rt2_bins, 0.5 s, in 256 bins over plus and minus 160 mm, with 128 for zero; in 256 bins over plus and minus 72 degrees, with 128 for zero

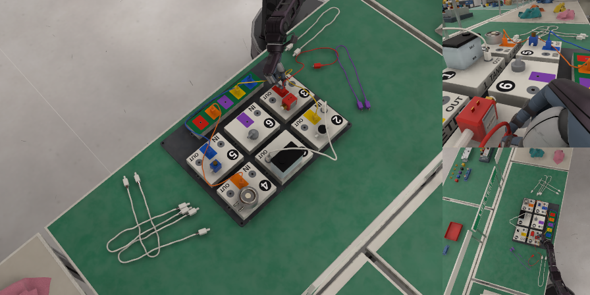R 215 -781 80, 64 -21 -74, -34 -94 -2, 0, tips 13 32 104, 15 47 105, 5 37 60, -8 34 54, -18 33 49. Base. Camera 525 -1667 1486, -25 37 -90, 88 47 -5

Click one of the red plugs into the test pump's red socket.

0 128 128 121 128 128 128 255 127 118 133 126 137 133 128 128 125 128 128 126 128 128 125 128 128 128
